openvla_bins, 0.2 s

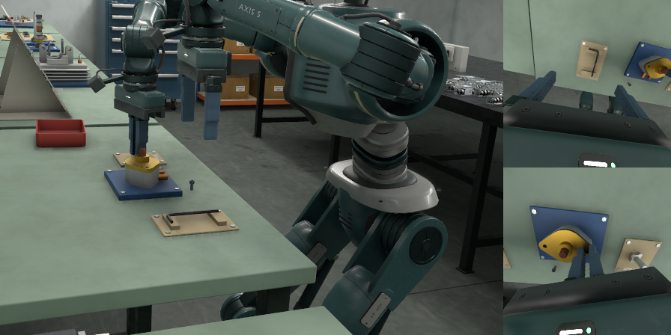R -224 -36 1291, -7 95 29, -66 -26 70, 9. L -84 -72 1040, -7 96 29, -37 -29 88, 110. Base. Camera 417, 7 -96 -29

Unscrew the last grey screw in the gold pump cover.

128 128 128 132 74 111 0 128 128 128 128 128 128 255 128 128 128
